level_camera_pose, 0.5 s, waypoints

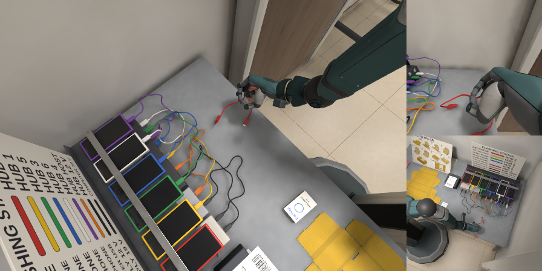R 83 610 309, -58 79 -22, -36 0 93, 0, tips 17 36 106, 20 50 108, 7 44 66. Base. Camera 719, -5 95 31, 100 5 0
R521653327442579478464500593000t500500500i500500500m500500500 B500500500

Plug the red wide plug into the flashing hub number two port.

R522639320443579476460499592000t501503499i501496497
